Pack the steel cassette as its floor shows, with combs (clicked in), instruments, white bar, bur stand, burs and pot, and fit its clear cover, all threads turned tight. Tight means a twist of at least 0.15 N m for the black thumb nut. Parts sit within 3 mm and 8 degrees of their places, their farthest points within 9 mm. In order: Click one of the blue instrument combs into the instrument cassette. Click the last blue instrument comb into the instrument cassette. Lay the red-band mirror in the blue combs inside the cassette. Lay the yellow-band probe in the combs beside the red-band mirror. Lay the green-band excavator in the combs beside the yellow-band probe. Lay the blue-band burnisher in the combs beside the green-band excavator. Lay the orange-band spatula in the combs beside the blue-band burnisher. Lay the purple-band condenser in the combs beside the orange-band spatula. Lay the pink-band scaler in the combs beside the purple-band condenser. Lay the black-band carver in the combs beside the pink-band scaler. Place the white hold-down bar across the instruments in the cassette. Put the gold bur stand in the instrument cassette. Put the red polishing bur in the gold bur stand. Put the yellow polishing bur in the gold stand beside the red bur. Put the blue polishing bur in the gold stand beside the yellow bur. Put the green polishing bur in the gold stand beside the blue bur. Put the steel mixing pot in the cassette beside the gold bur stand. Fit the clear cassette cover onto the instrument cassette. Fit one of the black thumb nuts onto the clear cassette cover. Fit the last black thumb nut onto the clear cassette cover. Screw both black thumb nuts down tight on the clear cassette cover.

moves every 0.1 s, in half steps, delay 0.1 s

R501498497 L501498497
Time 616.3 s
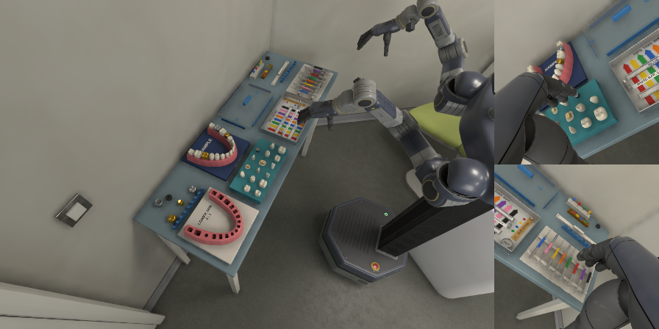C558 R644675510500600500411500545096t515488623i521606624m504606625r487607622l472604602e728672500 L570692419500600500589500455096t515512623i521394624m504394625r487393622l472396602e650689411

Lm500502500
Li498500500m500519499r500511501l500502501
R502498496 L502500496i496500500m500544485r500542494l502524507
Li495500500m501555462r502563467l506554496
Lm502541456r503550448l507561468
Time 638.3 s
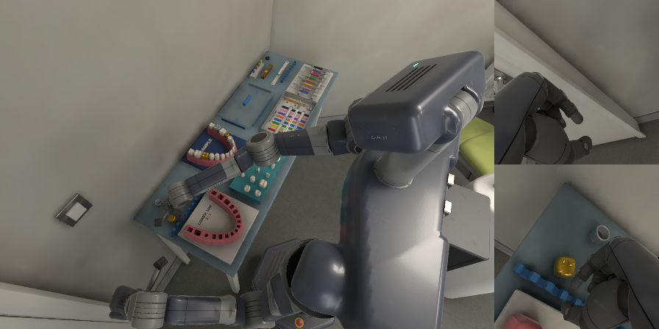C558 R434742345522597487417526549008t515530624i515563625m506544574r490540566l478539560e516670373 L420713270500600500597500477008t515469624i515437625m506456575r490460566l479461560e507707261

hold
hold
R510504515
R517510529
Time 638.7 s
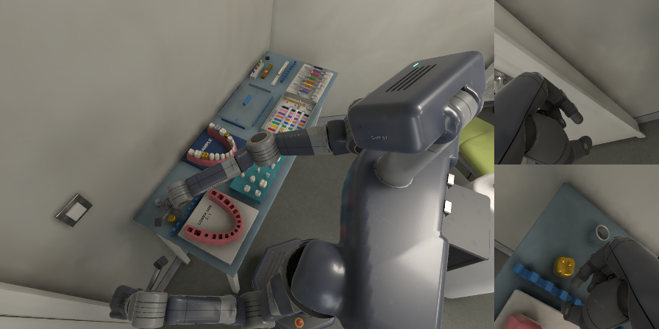C558 R434742345522597487417526549008t515530624i515563625m506544574r490540566l478539560e516670373 L420713270500600500597500476008t515469624i515437625m506456575r490460566l479461560e507707261

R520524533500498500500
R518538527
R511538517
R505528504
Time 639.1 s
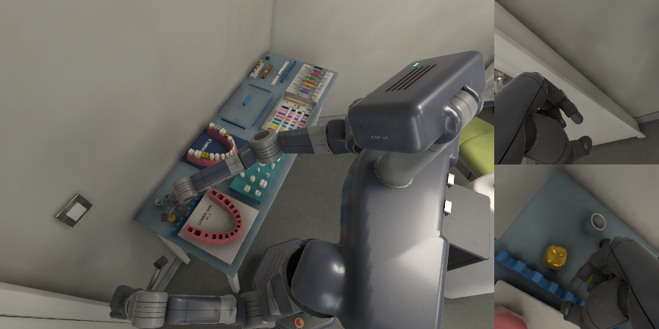C558 R437747351522597487416526548008t515530624i515563625m506544574r490540566l478539560e519674378 L420713271500600500597500476008t515469624i515437625m506456575r490460566l479461560e507707261

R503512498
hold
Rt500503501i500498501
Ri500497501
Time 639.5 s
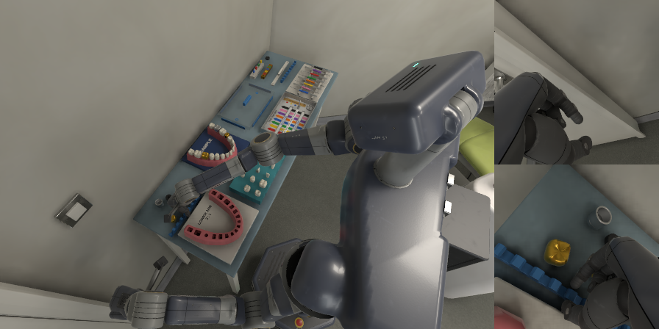C558 R437751352522597487416526548007t515531624i515563625m506544574r490540566l478539560e519675377 L420713270500600500597500477008t515469624i515437625m506456575r490460566l479461560e507707261

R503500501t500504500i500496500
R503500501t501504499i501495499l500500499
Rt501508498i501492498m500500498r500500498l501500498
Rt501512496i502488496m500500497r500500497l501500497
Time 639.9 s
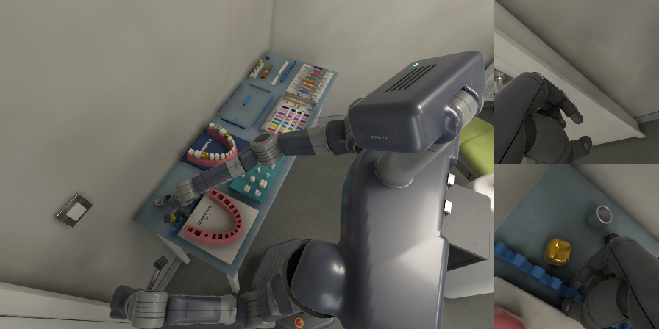C558 R437751352522597487416526548003t515534624i516560626m506544574r490540566l478539560e519675376 L420713270500600500597500476008t515469624i515437625m506456575r490460566l479461560e507707261

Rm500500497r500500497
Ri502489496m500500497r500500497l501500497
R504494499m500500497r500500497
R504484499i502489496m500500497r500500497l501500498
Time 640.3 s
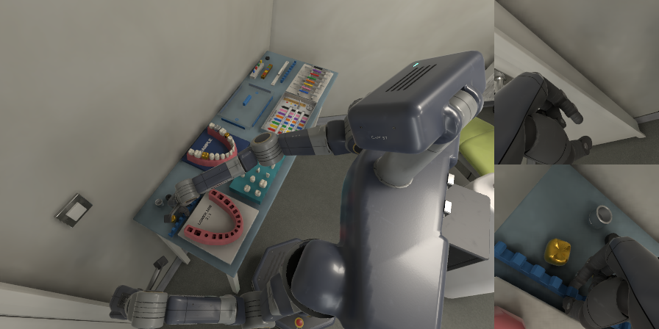C558 R437751352522597487416526548000t515536624i516558625m506544571r490540563l479539557e519675377 L420713270500600500597500476008t515469624i515437625m506456575r490460566l479461560e507707261

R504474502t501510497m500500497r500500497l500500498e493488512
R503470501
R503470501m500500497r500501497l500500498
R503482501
